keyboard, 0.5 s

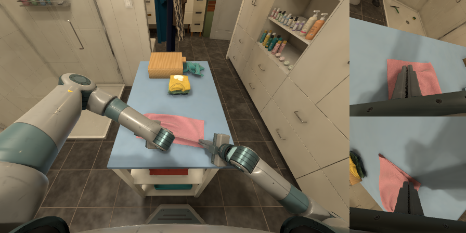R 138 616 343, -37 68 63, -11 64 -76, 2. L -170 612 418, -49 63 60, 10 -65 76, 3. Base. Head 0 50. Camera 639, 0 77 64, 100 0 0

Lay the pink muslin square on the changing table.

R> a1 r2 z8 L> a1 r2 w1 z12
